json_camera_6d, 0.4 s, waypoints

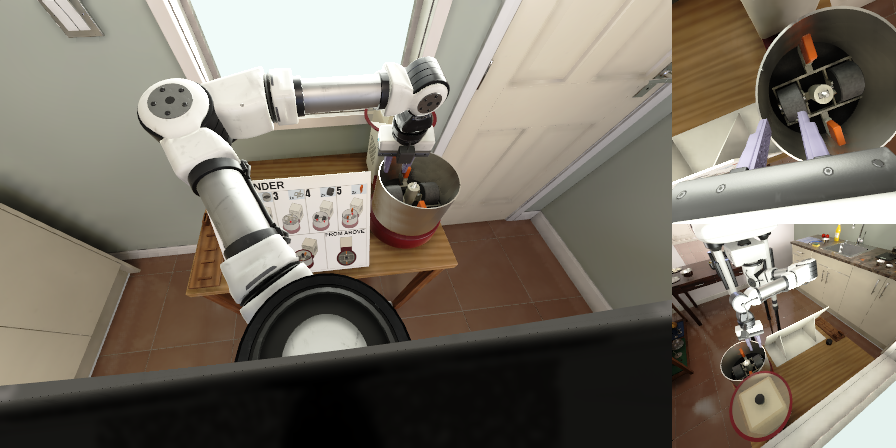R 153 -146 576, 5 34 94, 100 3 -6, 35. Base. Head -6 58. Camera 1432, 0 -53 -85
{"arm": {"position": [0.153, -0.146, 0.576], "rotation": [0.047, -0.940, 0.337, 0.998, 0.027, -0.062], "gripper": 0.035}, "base": [0.000, 0.000, 0.000], "head": [-0.110, 1.017]}

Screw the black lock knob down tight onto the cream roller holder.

{"arm": {"position": [0.043, -0.177, 0.608], "rotation": [0.304, -0.935, 0.181, 0.937, 0.260, -0.234], "gripper": 0.042}, "base": [0.000, 0.000, 0.000], "head": [-0.110, 1.016]}
